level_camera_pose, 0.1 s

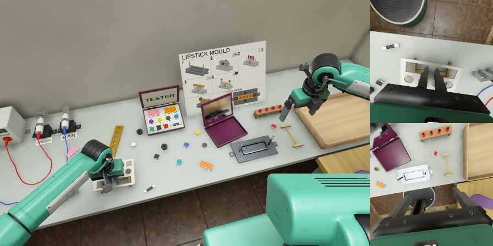R 407 644 529, 0 100 0, 97 0 25, 110. L -274 829 355, 0 100 0, -98 0 -19, 16. Base. Camera 886, 0 80 61, 100 0 0
R602661382500600500597500525110 L431707339500600500402500481016 B500500500

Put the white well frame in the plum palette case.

L435697343500600500400500498013
